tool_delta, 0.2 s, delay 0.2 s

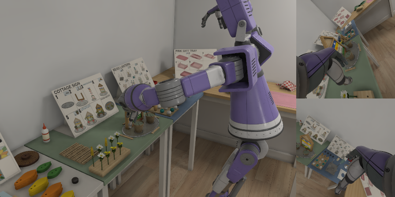R 401 210 1675, 0 100 0, -86 0 52, 96, tips 15 -12 123, 21 106 124, 4 106 125, -13 107 122. L -84 642 1194, -14 98 10, -21 7 -97, 43, tips 15 -18 124, 24 -76 126, 7 -76 125, -10 -40 66. Base. Camera 799, 0 39 92, 100 0 0

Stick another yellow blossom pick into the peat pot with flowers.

R500500500 L474590522489495482501t500500500i500500500m499500499r500501499
